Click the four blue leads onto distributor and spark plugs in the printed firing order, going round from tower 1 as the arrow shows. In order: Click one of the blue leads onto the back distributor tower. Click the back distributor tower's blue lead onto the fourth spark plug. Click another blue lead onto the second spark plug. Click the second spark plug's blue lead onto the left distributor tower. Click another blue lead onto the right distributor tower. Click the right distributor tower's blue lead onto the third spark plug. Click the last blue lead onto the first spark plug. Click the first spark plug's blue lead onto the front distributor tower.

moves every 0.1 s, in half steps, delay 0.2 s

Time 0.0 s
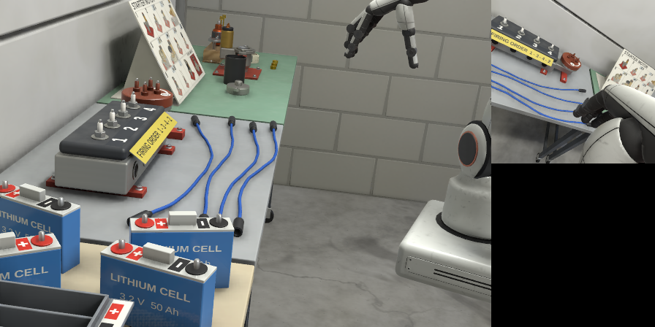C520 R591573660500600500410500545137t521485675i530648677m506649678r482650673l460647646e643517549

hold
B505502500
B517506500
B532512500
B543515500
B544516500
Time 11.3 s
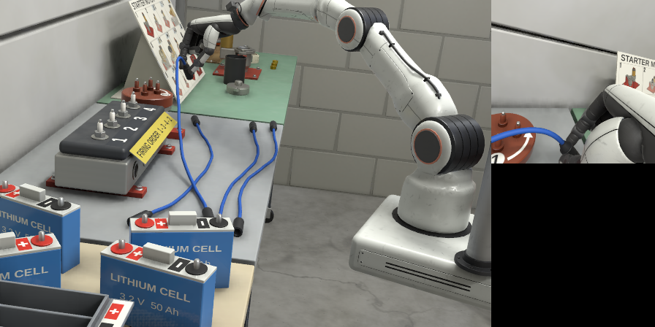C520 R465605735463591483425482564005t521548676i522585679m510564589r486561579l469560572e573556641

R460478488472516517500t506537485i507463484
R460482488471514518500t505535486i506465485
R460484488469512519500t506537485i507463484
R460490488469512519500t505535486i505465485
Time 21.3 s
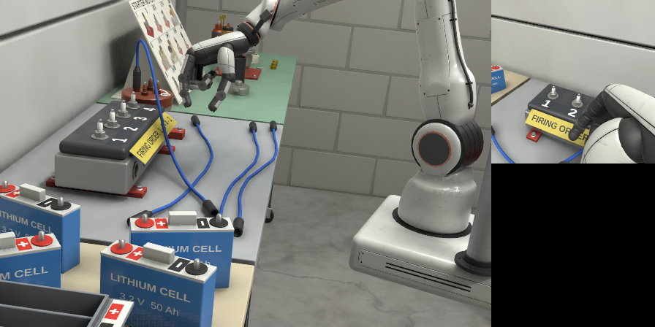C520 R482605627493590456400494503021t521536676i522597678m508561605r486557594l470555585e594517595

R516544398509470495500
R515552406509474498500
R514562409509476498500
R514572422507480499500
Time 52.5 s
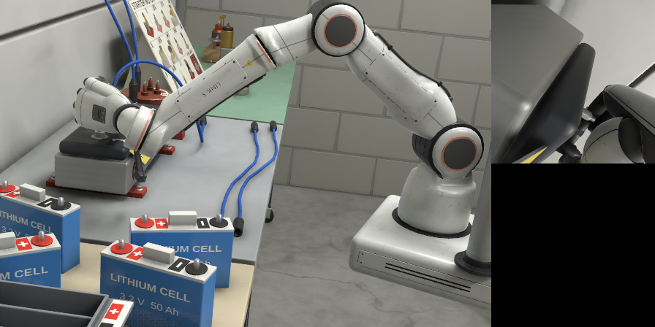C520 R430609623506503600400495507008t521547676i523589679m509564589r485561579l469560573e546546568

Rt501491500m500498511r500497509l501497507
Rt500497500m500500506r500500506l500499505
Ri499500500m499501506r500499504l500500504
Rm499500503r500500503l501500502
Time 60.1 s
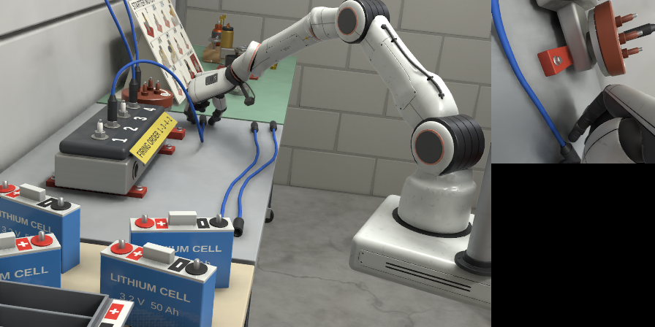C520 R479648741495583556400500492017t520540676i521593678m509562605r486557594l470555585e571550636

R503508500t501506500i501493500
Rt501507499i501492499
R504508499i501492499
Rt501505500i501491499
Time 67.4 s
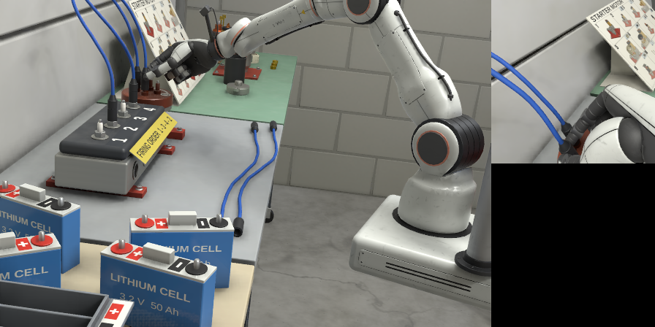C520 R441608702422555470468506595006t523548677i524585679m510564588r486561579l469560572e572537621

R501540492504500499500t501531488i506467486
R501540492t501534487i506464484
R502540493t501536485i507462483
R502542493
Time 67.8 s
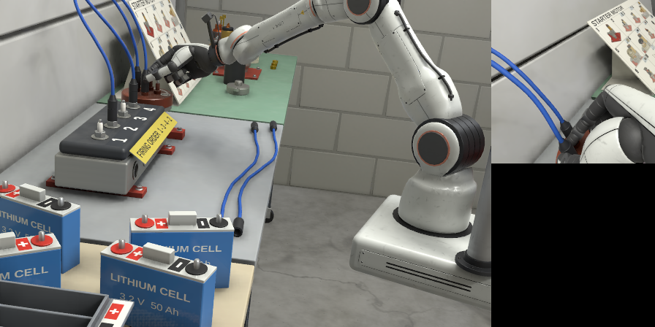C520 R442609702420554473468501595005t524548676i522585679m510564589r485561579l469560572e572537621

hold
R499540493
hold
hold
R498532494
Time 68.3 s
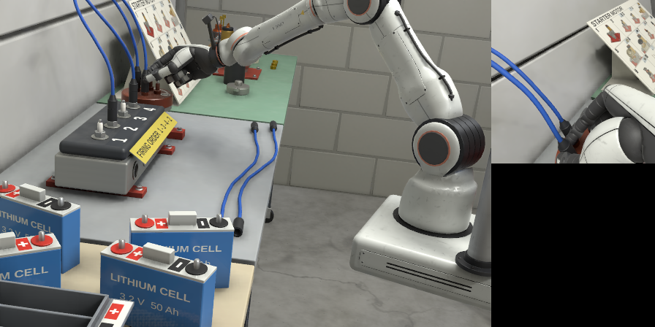C520 R442610702420553473468500595005t526549676i525585679m510564589r485561579l469560572e572537621

R498520497494498492500
R498512497492498493500
R497508500493500495500
R499504498
hold
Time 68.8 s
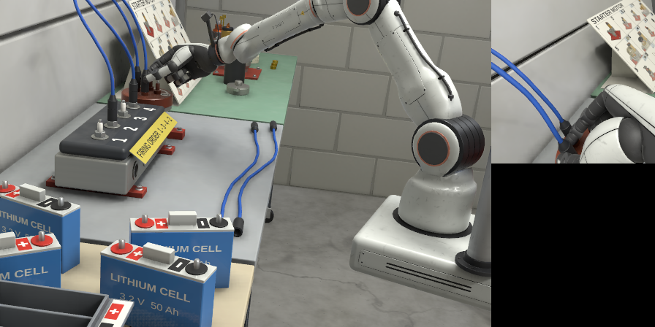C520 R442609702421554471468503595005t525548676i524584679m510564589r485561579l469560572e572537621

R498504497
hold
hold
R500498497
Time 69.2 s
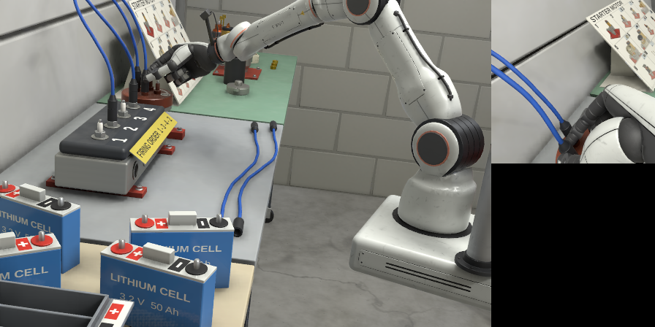C520 R441609702422555471468505595005t524548676i524584679m510564589r485561579l469560572e572537621

hold
Rt503537485
Rt503533487i505466485r500500499
Rt504537485i506463483
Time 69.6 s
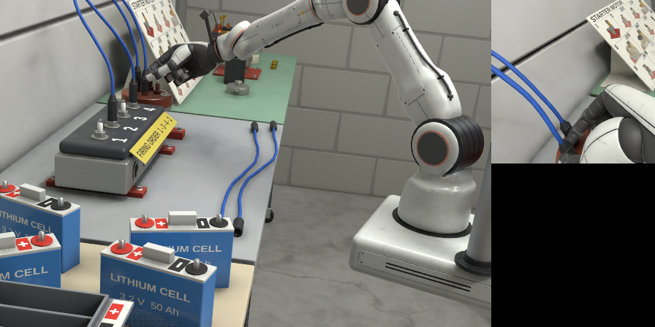C520 R441609702422555471468505595005t523548676i524584679m510564589r485561579l469560572e572537621

Ri506463483
R502502499t503528490i505472489
Rt501510497i502490497
Rt500499500i499500500l500500501
Rt500499500i500501500l500500501
Rt500499500i500502500l501500500
Rt500499500i500502500l501500500
Rt500495500i499506500m500499502r500499502l501499501
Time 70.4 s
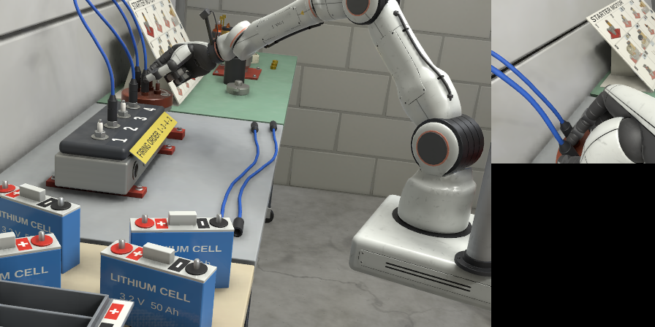C520 R441609702422555471468505595009t523545677i522586679m510564589r485561579l468560572e572537621

Rt499489500i499512499m499501505l501497506
Rt499492500i499509499m499500507r500499507l501498505
Rt499496500i499504500m500496508r501496507l501498508
Rm500498509r500498509l501500505
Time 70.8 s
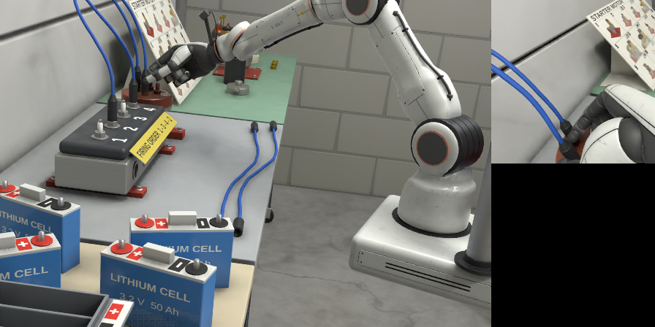C520 R441609702422555471468505595020t522538677i522594678m509564592r486560581l469558575e572537621

Ri500502501m500501505r500499507l500500504
Ri500502500m499502505l500500502
Rr500500503l500499502
R506494501m500500503
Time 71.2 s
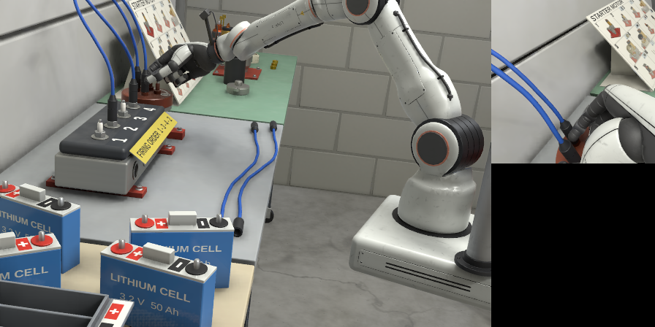C520 R441609702422555471468505595021t522536677i521595678m509562601r486558591l469557582e572537621

R521480507m500500502l501499501
R541466513502498499500i500502500l501499501
R567454520508494497500i500499500
R586452528517490492500
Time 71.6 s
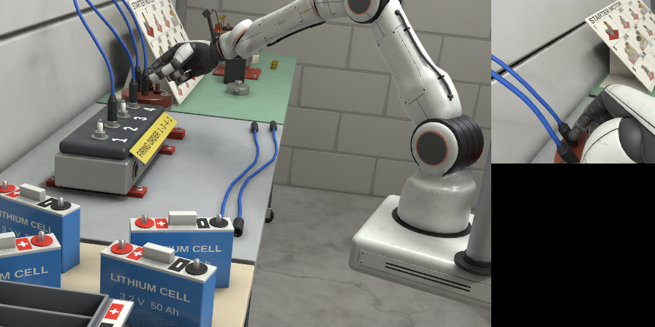C520 R444607703422555471468505595023t522536677i522597678m509562605r486557593l469556584e573536621

R592460529524486488500
R584476525529484485500
R573490521532484482500
R565498520532484482500
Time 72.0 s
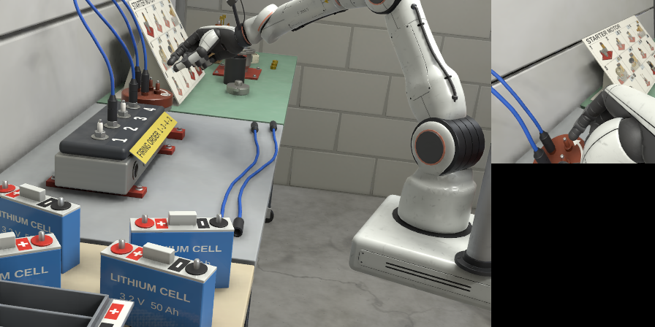C520 R460599708426562473463497593022t522536677i522597678m509562605r486557594l470555584e582530619

R555504518532484482500
R549508517531484481500
R547510517529484482500
R545514515529484482500
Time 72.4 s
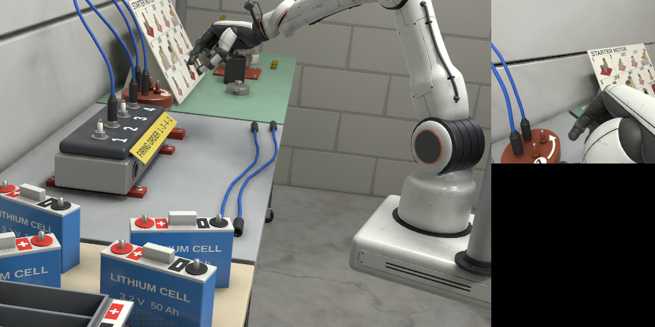C520 R475600714439578483450479584022t521536677i522597678m509562605r486557594l470555584e587527618

R541516516529484479500
R540516514529484479500
R538516516528482480500
R538518516527482479500
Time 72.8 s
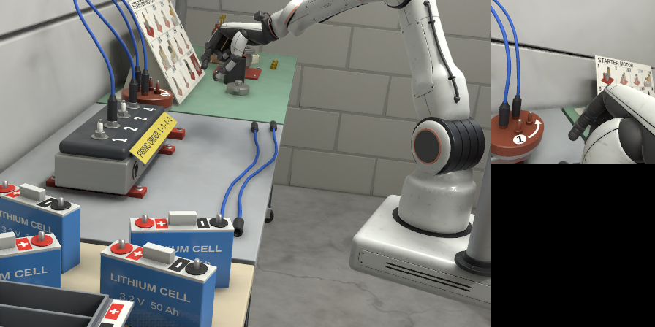C520 R485604719453588496437470571022t521536677i522597678m509562605r486557594l470555584e590526617

R538520516527482479500
R538520516527482479500
R538520516527482479500
R537520517525482477500
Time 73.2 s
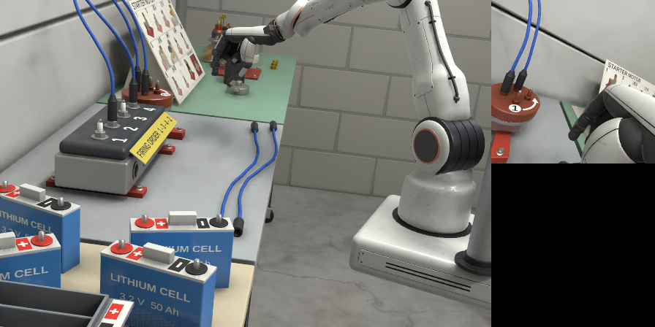C520 R494609724467594509423468555022t521536677i522597678m509562605r486557594l470555584e591526618

R537522517525482477500
R537524517525482477500
R538526516524480478500
R537526517523480477500
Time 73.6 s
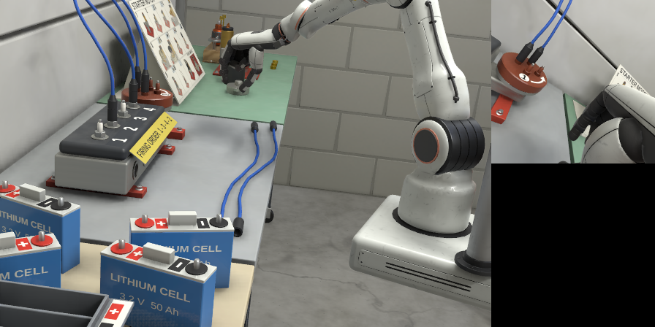C520 R502614729480595524412472537022t521536677i522597678m509562605r486557594l470555584e592527619

R537528517523480477500
R535532515523478477500
R537538517523478477500
R534546517521478478500
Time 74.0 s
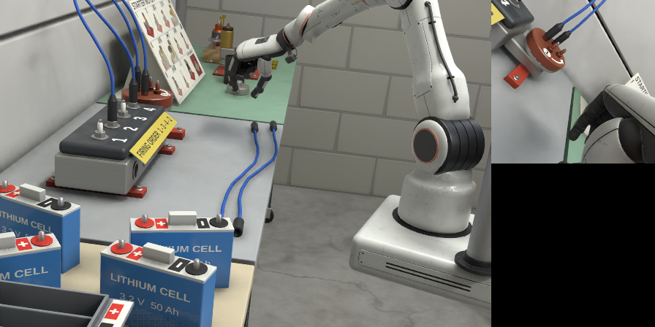C520 R511620734491592539403483519022t521536677i522597678m509562605r486557594l470555584e593527621

R530560515519480479500
R524570511518482483500
R515568506511488491500
R508558501506494495500
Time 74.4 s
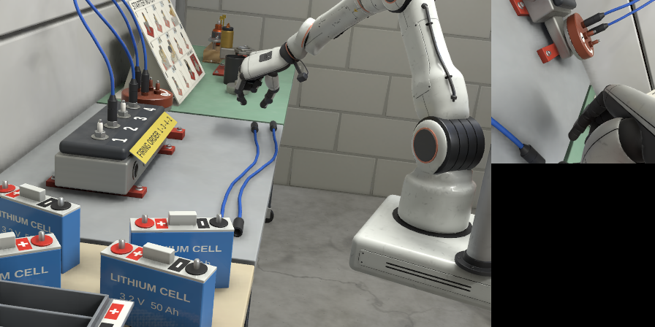C520 R517629738498587550400495503022t521536677i522597678m509562605r486557594l470555584e592529624

R504532499
hold
hold
R502496496
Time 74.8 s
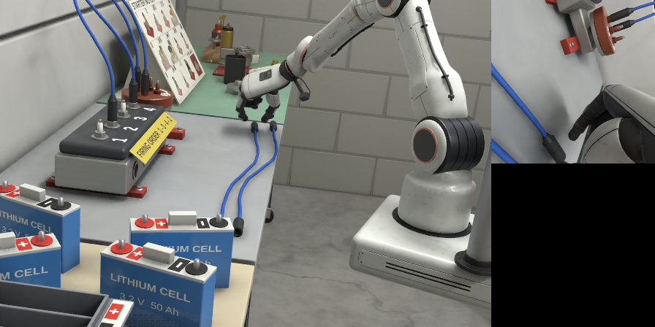C520 R519642739499584555400501497022t521536677i522597678m509562605r486557594l470555584e591533628

R502498496
R502502486498500501500
R503508478
R503512472498500501500
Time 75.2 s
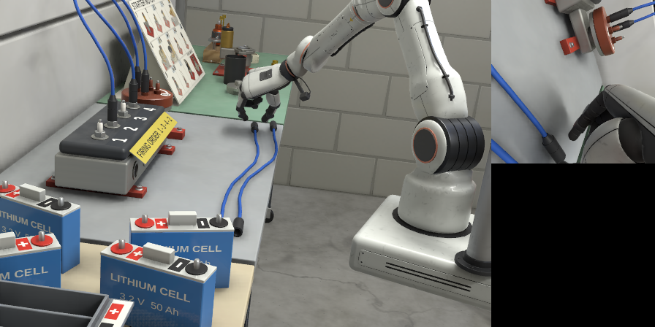C520 R519642739499584555400500497022t521536677i522597678m509562605r486557594l470555584e591533628

R503512472497502500500
R503518482
R501520494500500500500
R500520497
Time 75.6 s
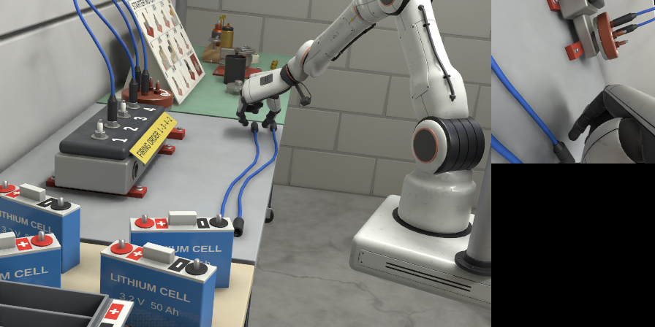C520 R520645734499585553400500498022t521536677i522597678m509562605r486557594l470555584e591531626

R500514497
hold
hold
R502504499t501503500i500497500
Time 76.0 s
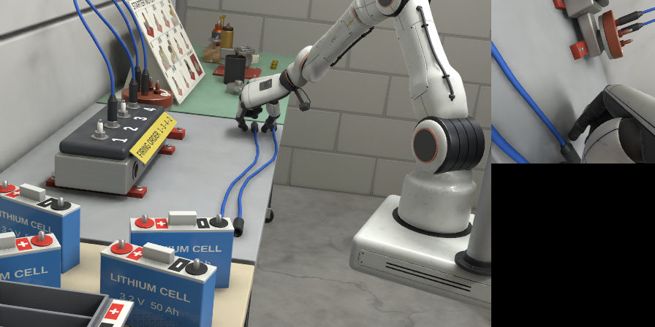C520 R520648733499584554400500498022t521536677i522596678m509562605r486557594l470555584e590532627

Rt501505500i500495500
R501506502
Rt501505500i500494500
Rt501505500i500494500
R503506500t501505500i500493500
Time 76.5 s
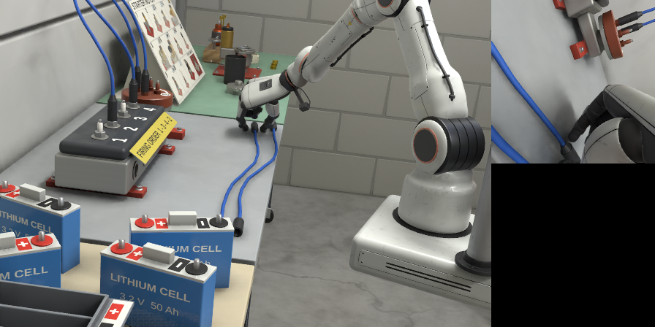C520 R519648734498584554400500498017t520540677i521594678m509562605r486557594l470555584e590532627

Rt501505500i501492500
Rt501505500i501491499
Rt501505500i502490499
R503506498t500505500i501490499
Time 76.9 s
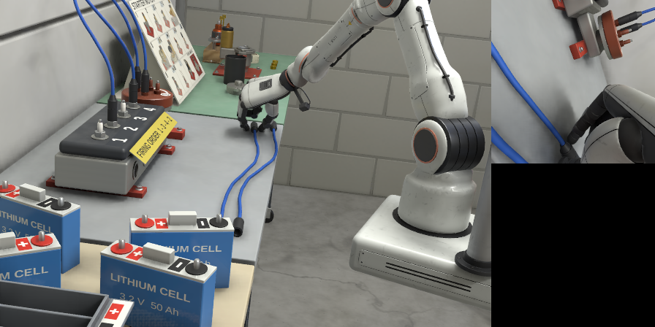C520 R519648734498584554400499497010t521545677i521589679m509562605r486557594l470555584e590533628

Rt501507498i502490497
Rt502521493i504477491m500500496r500500496l501501497
R504506499t504534486i506465484l501501496
Rt505537485i507463483m500500495r500500496
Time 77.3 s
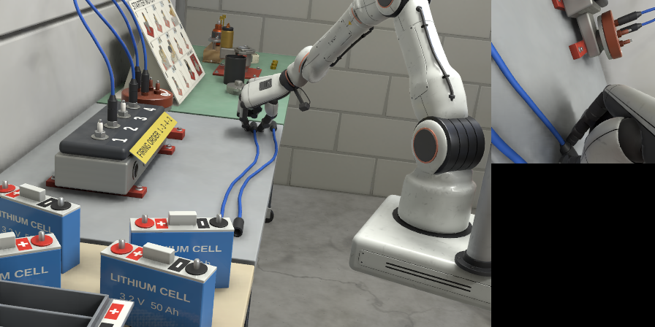C520 R519648734498584554400499497006t521546677i522585679m509562605r486557594l470555584e590533628

Ri506462483m500500496r500500496l501501496
Rm500500496r500500496
R500484503m500500496r500501496l501501497
R500464500498500497500m500500496r500501496l500501497
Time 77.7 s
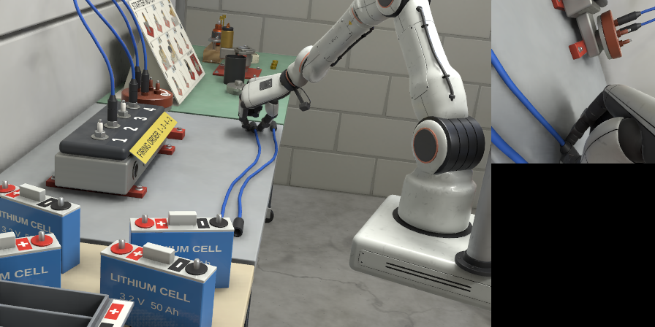C520 R519648734498584554400499497004t520548676i522584679m509563599r486557588l470557579e590533628

R496444498494502499500t506536485m500500496r500501496l500501497
R489434496491506505500t505530489i506468487m500500496r499501496l500501497
R478428497485510510500t504523492i504475491m500500496r499501496l500501497
R470434498479514512500t504521493i504477492m500501496l500501497
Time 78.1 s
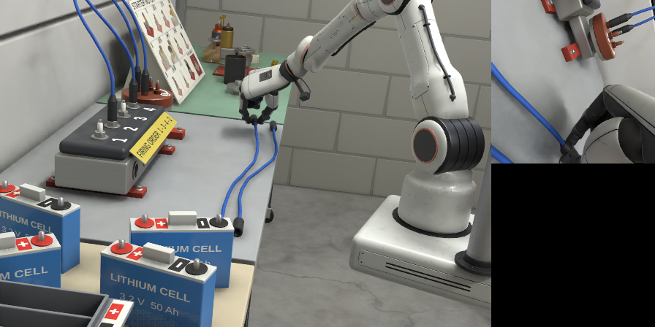C520 R519642734499585552400500498004t520548676i522584679m509563595r486558584l470558575e591531626

R464444500477516516500t504517495i503481494m500501496r500502498l500501498
R461450503475518517500
R457454504474518518500t503519494i503479493r500502499
R457458504475520520500t502518495i503481494
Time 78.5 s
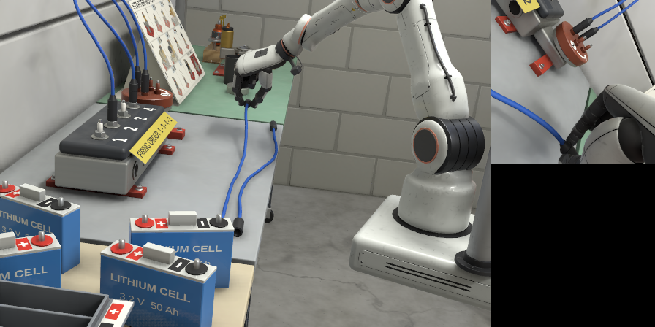C520 R511627733495592538401490510006t521547677i522585679m509564589r486559580l469560572e591530624

R457464504476520522500t503522493i504478492
R454466503475520523500t502520494i503480493
R453468502473520521500t503524492i504476491
R450472499474520518500t502520493i503480493r499501499
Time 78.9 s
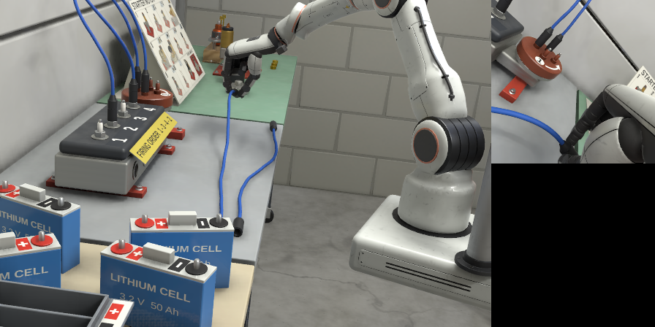C520 R501619734486597520406480527006t522547677i522584679m509564589r486561579l469560572e589533627

R449472500474520518500t503524492i504477492r499501500
R448474498474520518500t504528490i505473489
R449474500474520518500t504531489i506470488
R445474498474520518500t504534487i506466486
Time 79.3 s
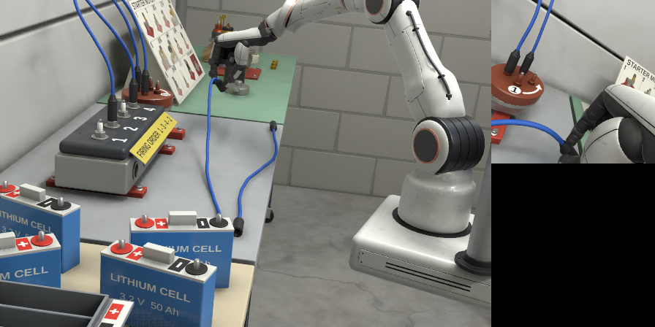C520 R489614733474597503414476546006t521547677i522584679m509564589r485561579l469560572e585537631

R446474500472520517500t505538485i504463483
R448474498472518517500t507537485
R449476500472518517500t509537485i505463483
R446478500471518518500
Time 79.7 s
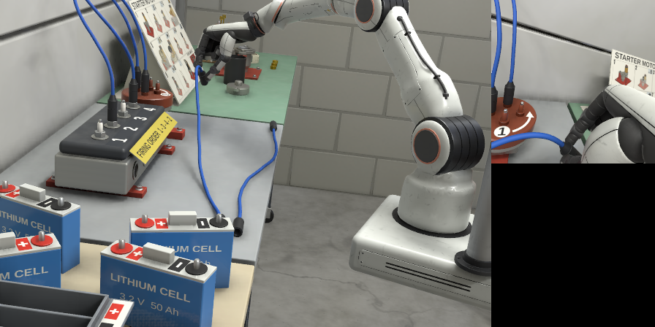C520 R477608732462592487425478563005t519548676i524584679m509564588r485561579l469560572e581543635

R446478500471516518500
R447478504471516518500
R448480506470516517500
R452484507468512518500
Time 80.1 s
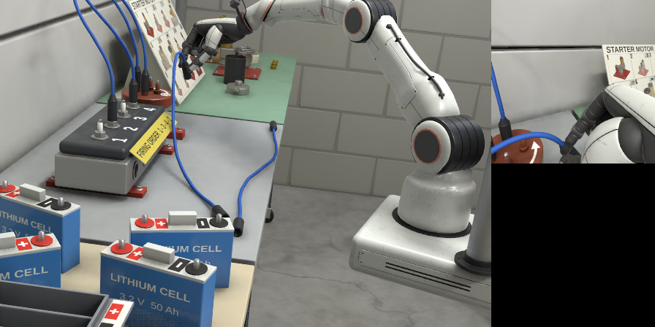C520 R464603732449582473436485576005t519548676i524584679m509564588r485561579l469560572e576550639

R454486506468510521500
R459490507469508522500t510537485
R468498498473504521500
R476508486482500519500
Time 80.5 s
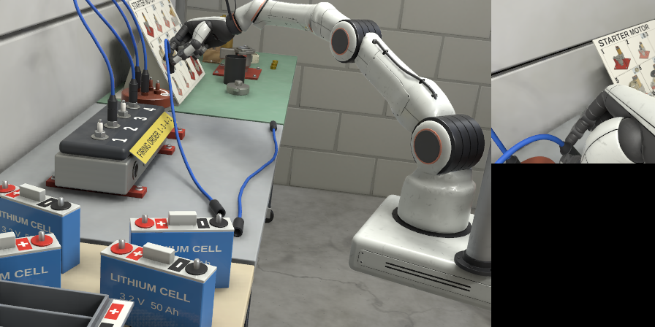C520 R453600733437567460444497583005t519548676i524584679m509564588r485561579l469560572e571563645

R483508482488498514500
R493502488
hold
R503498498
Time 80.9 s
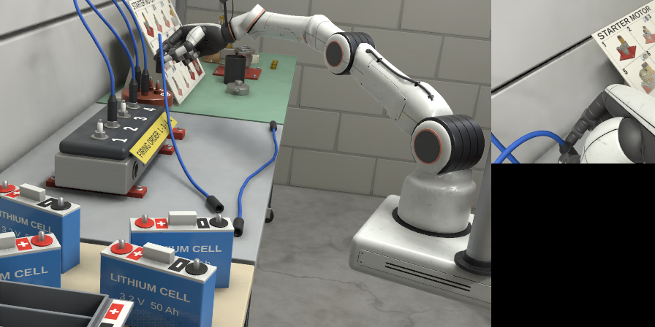C520 R447601731430554452444501583005t522548677i523584679m509564588r485561579l469560572e569571648

hold
R503498498498502501500
hold
R500496497500500500500
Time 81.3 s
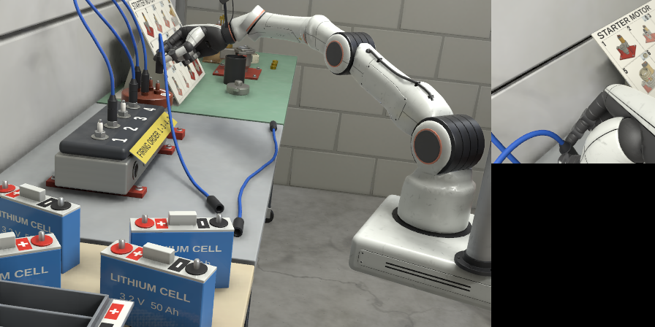C520 R447601731430553452444501583005t522548677i523584679m509564588r485561579l469560572e569571648

R498498488
R492498473
R487494462499500498500
R488496459498500497500
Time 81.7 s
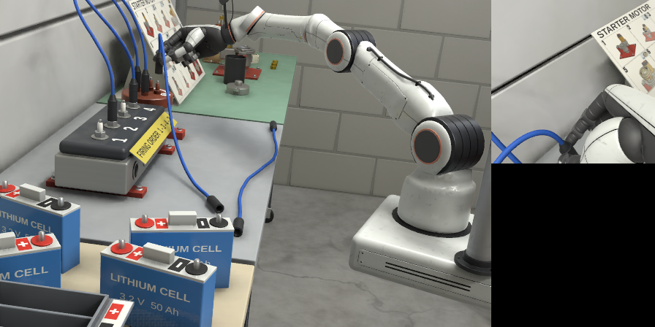C520 R447601729430553452445502583005t522548677i523584679m509564588r485561579l469560572e569570647

R489498460498500497500t507535486i505466485
R488496459t506528490i504473490m500501499r500501499
R489498468497500500500t505521493i502480493m500501498r500501498l500501499
R495500484t504518494i501483494m500500499
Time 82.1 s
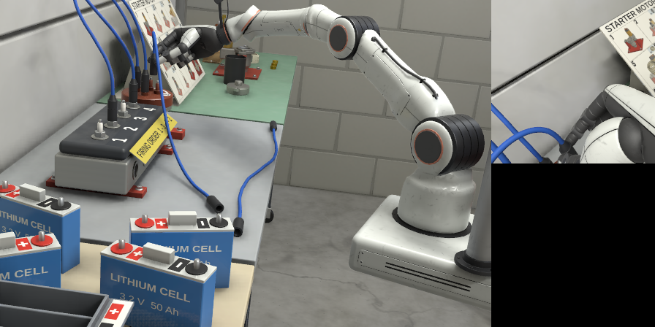C520 R444601721430553452445504583005t523548677i524584679m509564588r485561579l469560572e569561642

R500506497i501482494m500500501r500500499l501500500
R502512499r500500501l501499501
R503516498
R502518496t503520494i503480493m500499501
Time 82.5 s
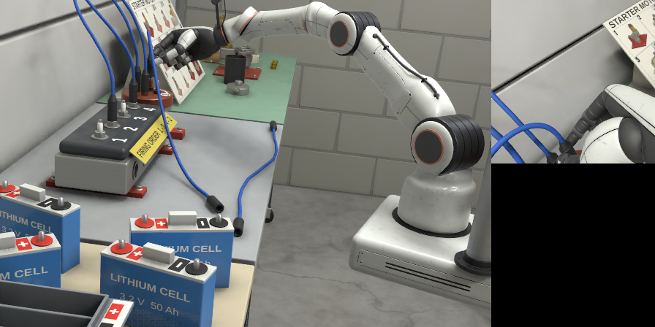C520 R443602719430553451445505583006t524547676i523585679m509565588r486562578l469560571e568558640

R502516496t503523492i504476491
Rt503527491i504473490
Rt503531489i504470488
Rt503534487i505467486
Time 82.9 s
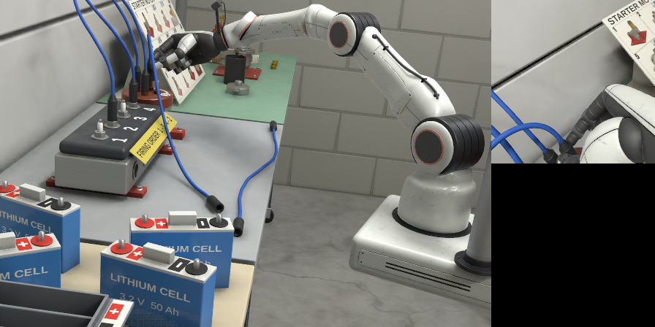C520 R443604718430552451445504583006t524547676i523584679m509564589r486562579l469560572e568559640

Rt505537485i507463484
R502502496
R503514498t504532488i504468487
R503526495503500500500t505530489i505470488
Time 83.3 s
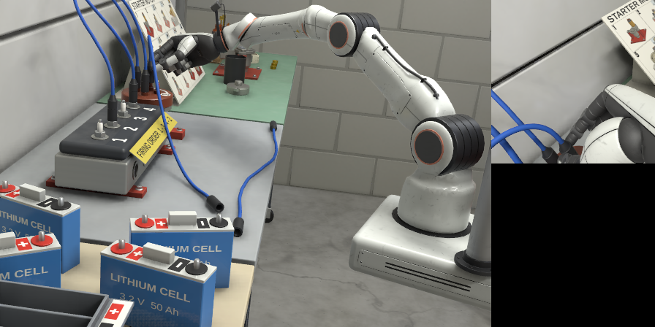C520 R443606718430553451445504583005t523548676i523584679m509564589r486562579l469560572e568559640

R503534495504500502500t504534487i504466486
R502530493505500503500t503537485i502462483
R502534493507500502500i500462482
R501538492t500536485
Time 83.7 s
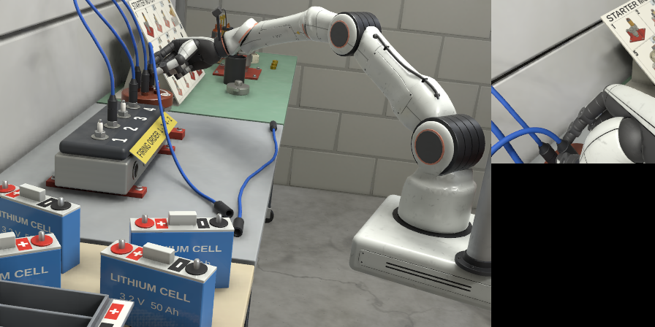C520 R443608718429552452445502583005t526548676i528584679m509564589r486562579l469560572e568558640

R501538492502498499500
R501540492
R501542492
R501542492
